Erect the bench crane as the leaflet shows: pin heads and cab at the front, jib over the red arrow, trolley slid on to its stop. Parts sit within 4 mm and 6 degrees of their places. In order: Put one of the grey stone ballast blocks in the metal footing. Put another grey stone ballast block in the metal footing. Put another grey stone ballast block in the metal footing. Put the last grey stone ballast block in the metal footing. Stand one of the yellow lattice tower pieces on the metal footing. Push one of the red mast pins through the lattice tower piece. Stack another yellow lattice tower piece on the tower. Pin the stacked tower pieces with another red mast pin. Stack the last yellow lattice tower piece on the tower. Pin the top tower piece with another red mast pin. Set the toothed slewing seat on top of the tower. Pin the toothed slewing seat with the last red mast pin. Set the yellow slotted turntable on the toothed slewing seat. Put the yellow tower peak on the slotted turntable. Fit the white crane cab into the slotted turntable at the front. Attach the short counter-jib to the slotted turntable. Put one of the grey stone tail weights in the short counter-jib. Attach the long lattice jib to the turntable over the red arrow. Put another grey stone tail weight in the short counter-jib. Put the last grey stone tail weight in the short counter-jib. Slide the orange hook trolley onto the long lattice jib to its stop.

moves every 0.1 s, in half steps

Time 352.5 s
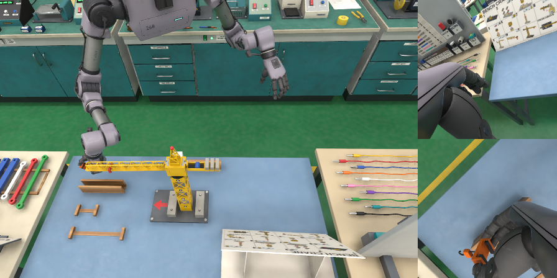C552 R358730395416554495553584512033t515522624i523571625m505571626r488543555l472540551e359683465 L561694468500600500454500589096t515512623i526395624m505394625r484394622l460398603e528683559

R495468475474528493500
R496466473473528495500
R496466473473530495500
R495468475474530493500t500510498m500495498
R495466475474528493500
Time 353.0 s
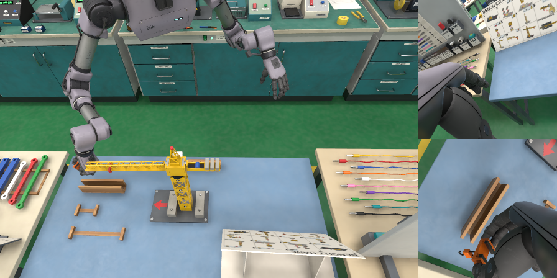C552 R357722388419559504556579478033t515522624i523571625m505571626r488543555l472540551e349676461 L561694468500600500454500589096t515512623i526395624m505394625r484394622l460398603e528683559

R495466475474528493500
R495464472474530493500
R495464472476530494500
R494464474476530494500
R496464473474530493500
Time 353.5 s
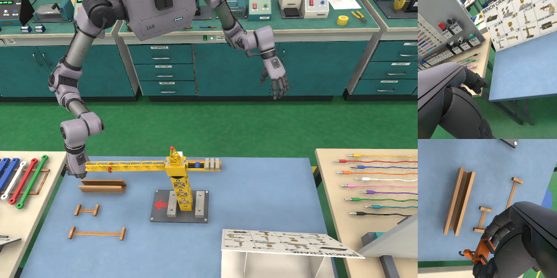C552 R356713382425565511550568447033t515522624i523571625m505571625r488543555l472540551e341668458 L561694468500600500454500589096t515512623i526395624m505394625r484394622l460398603e528683559

R496464473474530493500
R496464473476530494500
R500464475474530493500
R503462474474528493500
R507462474474528493500
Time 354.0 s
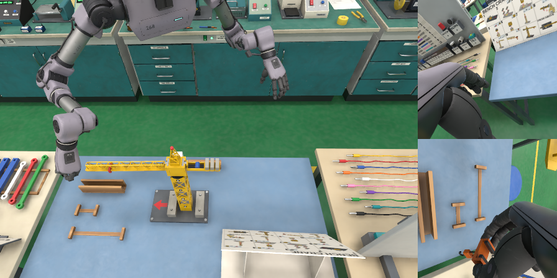C552 R356704375432572515536550421033t515522624i523571625m505571625r488543555l472540551e335660454 L561694468500600500454500589096t515512623i526395624m505394625r484394622l460398603e528683559

R512462474474528493500
R519462478473528492500
R524462481471526491500
R531464485472526489500
R537468486472526489500
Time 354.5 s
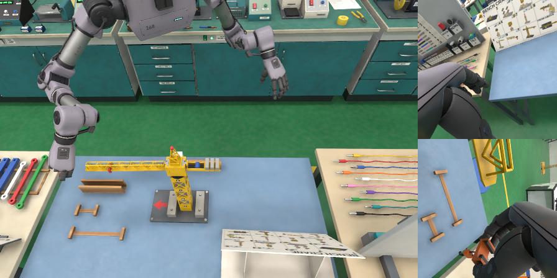C552 R361694370442580512518526405033t515522624i523571625m505571625r488543555l472540551e338663452 L561694468500600500454500589096t515512623i526395624m505394625r484394622l460398603e528683559

R541474491472526489500
R544478494473524490500t501512498
R546480495475522491500t502513497i500493498m500494498
R550484495479518493500t502514497i499492498m500493498
R548490496487512495500t502515497
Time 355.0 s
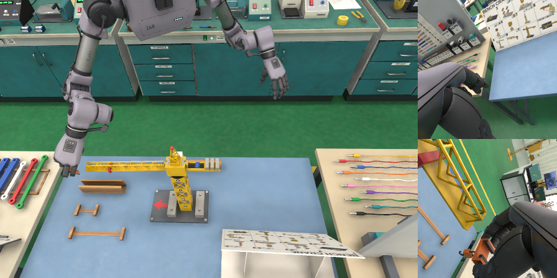C552 R373689367451587503499503400033t515522624i523570625m505570625r488543555l472540551e357678453 L561694468500600500454500589096t515512623i526395624m505394625r484394622l460398603e528684559

R539496499
R522498498498502499500t501513498i500493499m500495499
Rt501511498i500494499
R500500500
hold
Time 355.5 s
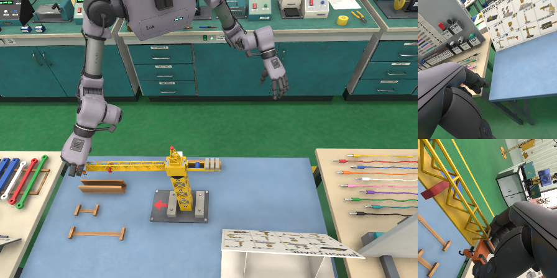C552 R379688367452588502496500400033t515522624i523571625m505571626r488543555l472540551e367682452 L561694468500600500454500589096t515512623i526395624m505394625r484394622l460398603e528683559

hold
R505500498501498503500
R509500496501496503500
R512502495501494503500
R510500494501496503500
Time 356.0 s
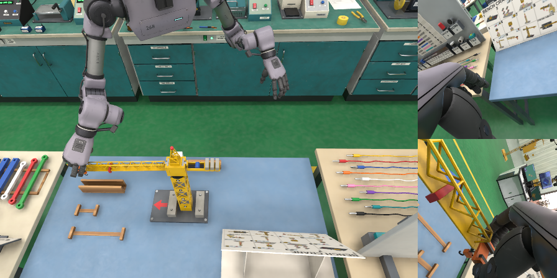C552 R380688366451587501498501400033t515522624i523571625m505571626r488543555l472540551e370683452 L561694468500600500454500589096t515512623i526395624m505394625r484394622l460398603e528683559

R506500497502498501500
hold
R504500500
R509500500
R512500499
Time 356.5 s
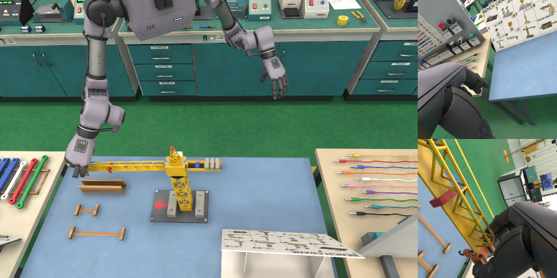C552 R382688366451587502499501400033t515522624i523571625m505571626r488543555l472540551e373684452 L561694468500600500454500589096t515512623i526395624m505394625r484394622l460398603e528683559

R512500499
R512500499
R512500499
R512500499
R512500499
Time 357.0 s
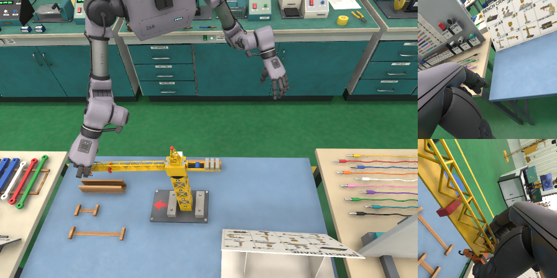C552 R385688366451587502499501400033t515522624i523571625m505571626r488543555l472540551e378685451 L561694468500600500454500589096t515512623i526395624m505394625r484394622l460398603e528683559

R513500500
R511500501
R511500501
R511500501
R513500500
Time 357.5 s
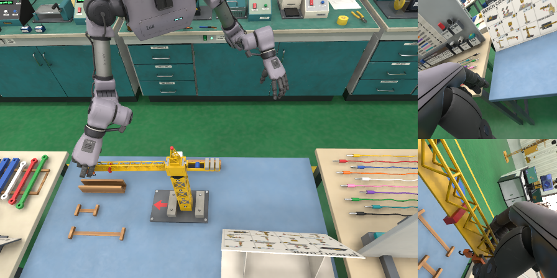C552 R388688366451587502499501400033t515522624i523571625m505571626r488543555l472540551e382687451 L561694468500600500454500589096t515512623i526395624m505394625r484394622l460398603e528683559

R512500499
R512500499
R511500501
R511500501
R512500499
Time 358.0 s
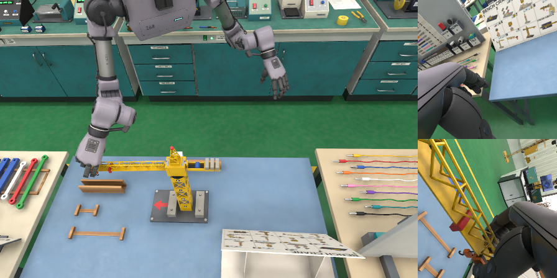C552 R391688366451587502499501400033t515522624i523571625m505571626r488543555l472540551e387687452 L561694468500600500454500589096t515512623i526395624m505394625r484394622l460398603e528683559

R512500499
R511500501
R511500501
R513500500
R513500500
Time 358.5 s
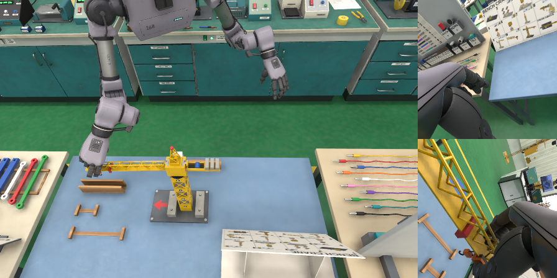C552 R394688366451587502499501400033t515522624i523571625m505571626r488543555l472540551e391688452 L561694468500600500454500589096t515512623i526395624m505394625r484394622l460398603e528683559

R511500501
R511500501
R511500501
R512500499
R512500499t500510498
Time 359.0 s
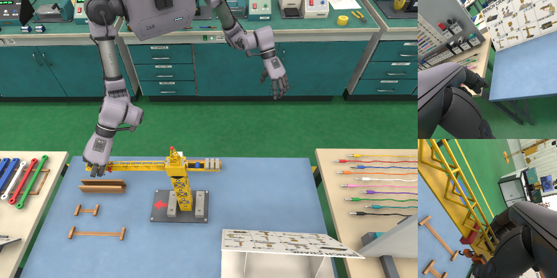C552 R397688366451587502499501400033t515522624i523571625m505571626r488543555l472540551e395688452 L561694468500600500454500589096t515512623i526395624m505394625r484394622l460398603e528683559

R513500500
R512500502
R511500501
R511500501
R512500499
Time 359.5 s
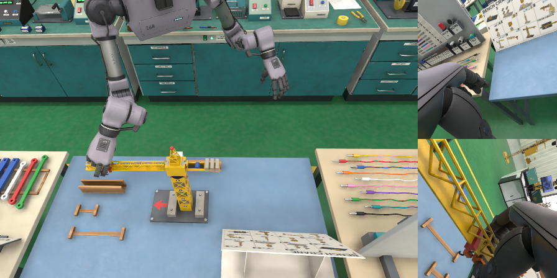C552 R400688366451587502499501400034t515522624i523571625m505571626r488543555l472540551e399688452 L561694468500600500454500589096t515512623i526395624m505394625r484394622l460398603e528683559

R512500499
R512500499
R512500502
R512500502
R511500501
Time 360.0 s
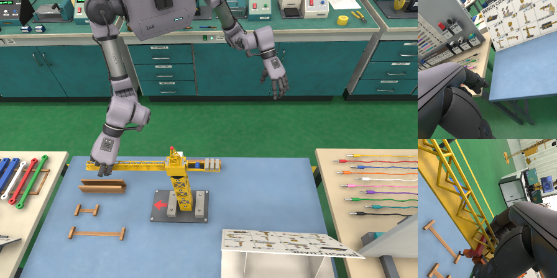C552 R403688366451587502499501400034t515522624i523571625m505571626r488543555l472540551e403688453 L561694468500600500454500589096t515512623i526395624m505394625r484394622l460398603e528683559

R512500499
R512500499
Rt501512498
Rt502513497m500494498
Rt502515497i500492498m500493498
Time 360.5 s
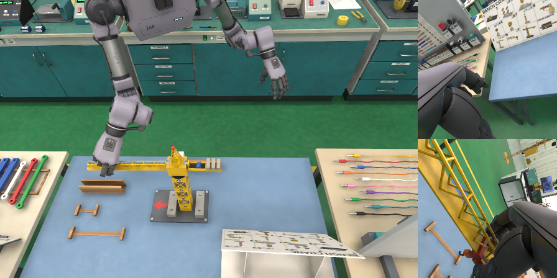C552 R404688366450587502499501400033t515522624i523571625m505571626r488543555l472540551e406688453 L560694468500600500454500589096t515512623i526395624m505394625r484394622l460398603e528683559

hold
Rt501511498i500494499m500495498
R504500502t500504500i500498500m500498500
R504500500t500499500i500501500m500501500
R504502500
Rt501500500i500501500m500501500
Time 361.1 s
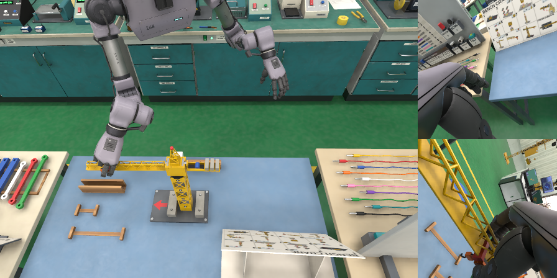C552 R405688366451587502499501400037t514520625i523572625m505572626r488543555l472540551e406688453 L561694468500600500454500589096t515512623i526395624m505394625r484394622l460398603e528683559

Rt501500500i500501500m500501500
Rt500497500i500503500m500503500
Rt500494500i501506500m500507500r500499503l500499502
R500496500t500494500i501507500m500507500r500499505l501498505
R500480500r500499505l501498506
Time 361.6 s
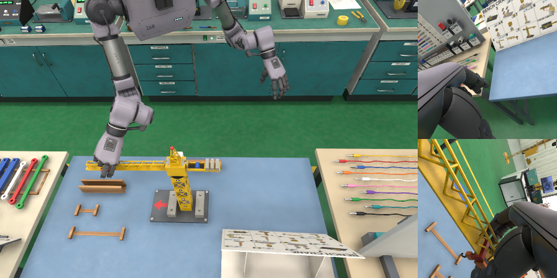C552 R405688366451587502499501400049t515515625i523579626m505579626r488542559l473538554e406688453 L561694468500600500454500589096t515512623i526395624m505394625r484394622l460398603e528683559

R500460500r500499506l500499505
R500442500497500501500r500499505l500500504
R500428500495500502500r500499504
R499422502484500500500
R499414502472500501500
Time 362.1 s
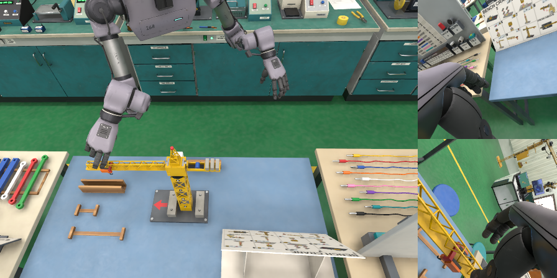C552 R405671366450587494499493400051t515514625i523580625m505580626r489540565l473538559e410685447 L561694468500600500454500589096t515512623i526395624m505394625r484394622l460398603e528683559

R499416506465500502500
R500418504462500502500r500500501
R500426504465500502500
R498436504470500502500
R498452504477500501500
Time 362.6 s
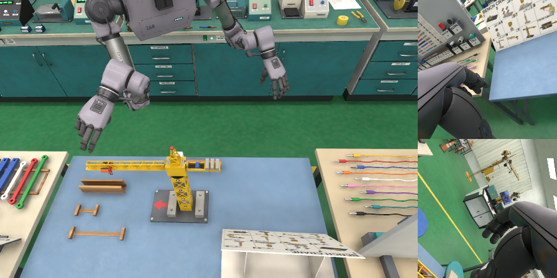C552 R405651366449580469500464407051t515514625i523580625m505580626r489540566l473538559e416684449 L561694468500600500454500589096t515512623i526395624m505394625r484394622l460398603e528683559

R498468504484500500500
R499484502491500500500
hold
hold
hold
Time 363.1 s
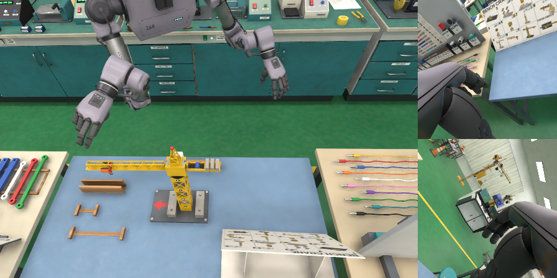C552 R405648366449579465500459409051t515514625i523580625m505580626r489540566l473538559e417684449 L561694468500600500454500589096t515512623i526395624m505394625r484394622l460398603e528683559

hold
hold
hold
hold
hold
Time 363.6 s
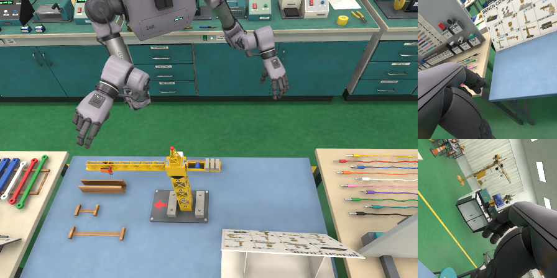C552 R405648366449579465500459409051t515514625i523580625m505580626r489540566l473538559e417684450 L561694468500600500454500589096t515512623i526395624m505394625r484394622l460398603e528683559

done
